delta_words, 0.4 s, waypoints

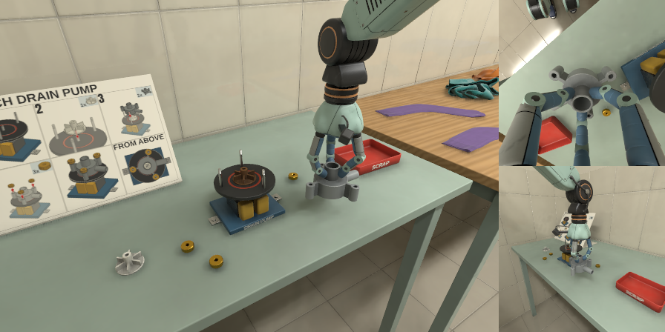R 161 317 512, 0 100 -1, -80 1 60, 26, tips 0 -21 146, 18 11 145, -18 10 145. Camera 422, -2 51 86, 100 5 0

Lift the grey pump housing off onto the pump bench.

R right 4 down 49 near 1 tipaway 1 tipright 1 close 14t500517492i480488489m521488488
